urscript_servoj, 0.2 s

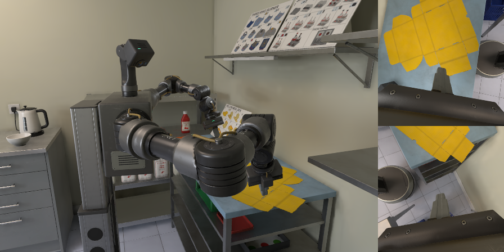R joints 93 62 -85 118 -70 4 -119, 505 -303 1044, 25 36 -90, 97 -9 24, 0. L joints 116 60 -118 120 -53 6 -116, 503 305 1045, 26 -36 -90, -97 -10 -24, 0. Torso joints 775. Base. Camera 145 -1046 1479, 13 96 -25, 99 -14 -1
servoj([1.6210, 1.0833, -1.4820, 2.0641, -1.2168, 0.0691, -2.0839]) # right
rq_move(255) # right
servoj([2.0167, 1.0548, -2.0516, 2.0928, -0.9249, 0.1041, -2.0290]) # left
rq_move(255) # left
set_torso([0.775])
set_base([0.000, 0.000, 0.0000])

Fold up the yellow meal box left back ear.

servoj([1.6200, 1.0842, -1.4821, 2.0626, -1.2155, 0.0689, -2.0860]) # right
servoj([2.0159, 1.0490, -2.0505, 2.0908, -0.9251, 0.1039, -2.0251]) # left
set_base([0.004, 0.000, 0.0719])
